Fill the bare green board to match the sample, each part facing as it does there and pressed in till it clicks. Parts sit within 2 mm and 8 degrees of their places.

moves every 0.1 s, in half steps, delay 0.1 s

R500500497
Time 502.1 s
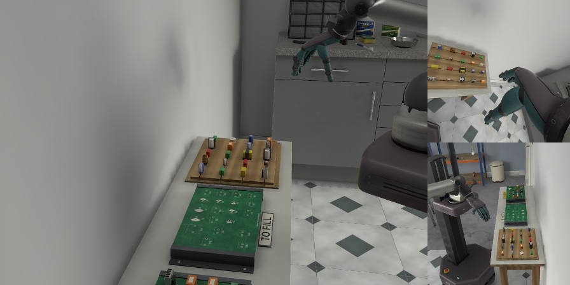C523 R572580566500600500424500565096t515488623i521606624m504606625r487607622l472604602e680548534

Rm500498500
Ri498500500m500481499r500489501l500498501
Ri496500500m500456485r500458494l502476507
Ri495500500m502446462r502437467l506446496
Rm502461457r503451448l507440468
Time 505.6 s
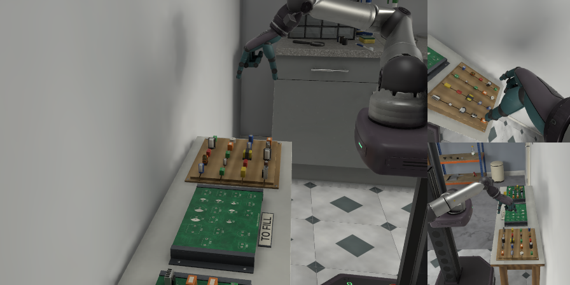C523 R531580565500600500401500514060t515496625i515598626m506544574r490540567l479539560e639548595

R511490506501458502500t500509499i500490499
R514492507501452502500t500510500i500489500e498560512
R514494507500450500500t500511500i500488500
R514496507500448500500t500511500i500489500
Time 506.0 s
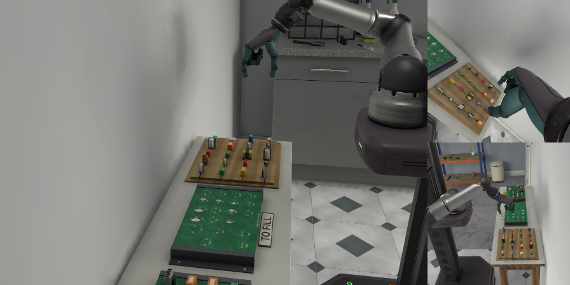C523 R532578566499600500400499494040t515509625i515583625m506544574r490540567l479539560e640554596

R515496509498448501500t500509500i500495500
R514498507499448503500t500499500i500498500
R514500507499448503500t500504499i500492499m500500499r500500498l500500499e477544508
R514500507501448502500t500502499i500497499m501500500r500500499l500499500e472542512
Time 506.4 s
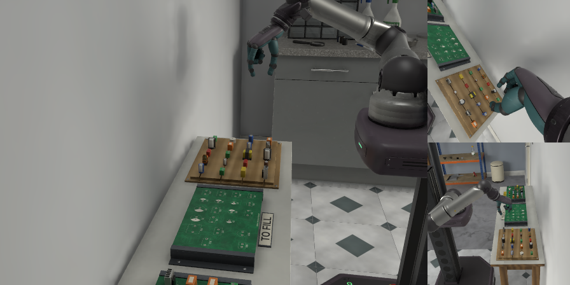C523 R535578568499600499406499466025t515519625i515574626m506544574r490540567l479539560e638563597

R515498509500448500500t500509499i500493499m500500499r500500498l500500499
R515498509500448500500t500501500i500503500m500500501r500500501l500500501
R515500509500448500500r500500501
R514502507498448501500
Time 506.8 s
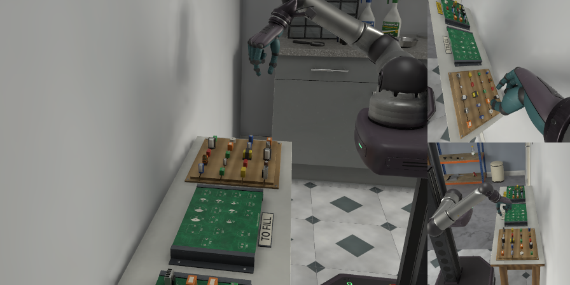C523 R537578569499600499420498440017t515524624i516568625m506544574r490540565l479539559e634569599

R514502507498448501500e461524506
R514502507498448501500e469504505
R514504507500448500500e476488504
R514506507500448500500
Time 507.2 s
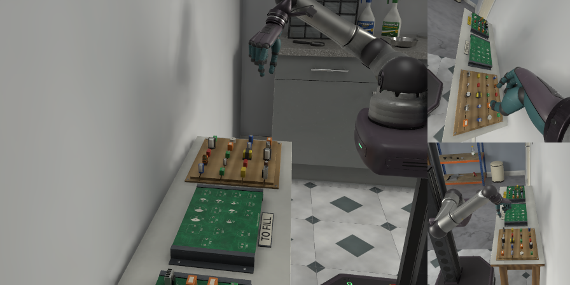C523 R539578571498600498440497420021t515522624i516572625m506544575r490540566l479539560e629572600

R516510506500448500500
R514518507498448501500
R513542505498454501500
R511570504500462500500
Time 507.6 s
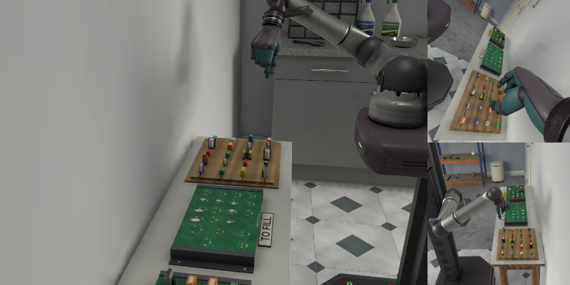C523 R541580572499600497466497406021t515522624i516572625m506544575r490540566l479539560e625571600

R508602503500476500500e525494498
R504626500e535510496
R504640500e534530494
R504646498e526566491
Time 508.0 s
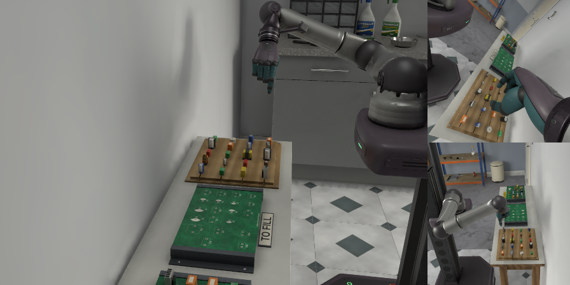C523 R542594573499600497482497402021t515522624i516572625m506544575r490540566l479539560e626573600

R503646497500500500500e521574489
R501638497e514574487
R501614497e508560488
R501588497e509546490
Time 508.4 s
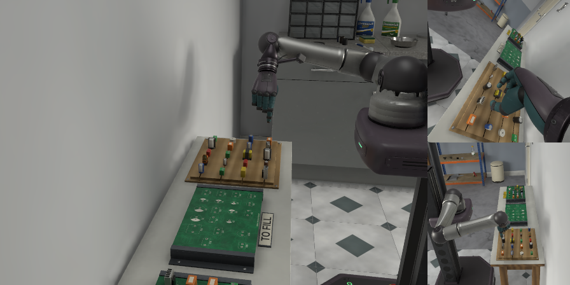C523 R542618573500600496483496402021t515522624i516572625m506544575r490540566l479539560e630584598

R501558497e508530492
R501538497
R501522497
R501514497
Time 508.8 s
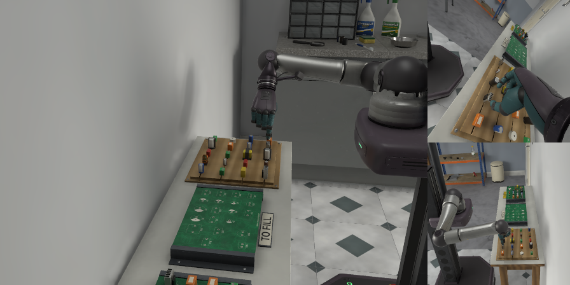C523 R542630573500600496483496402021t515522624i516572625m506544575r490540566l479539560e631590597

R502508499
R502506499
hold
hold
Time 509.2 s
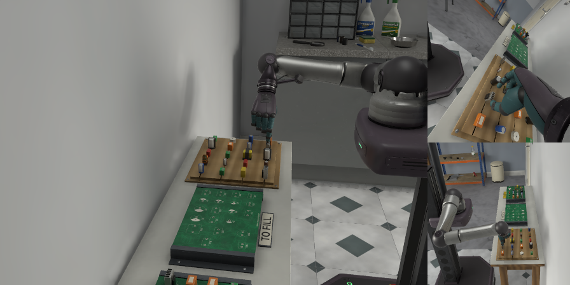C523 R542632573499600496483496402021t515522624i516572625m506544575r490540566l479539560e631591597

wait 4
R500498496
hold
hold
R501498497
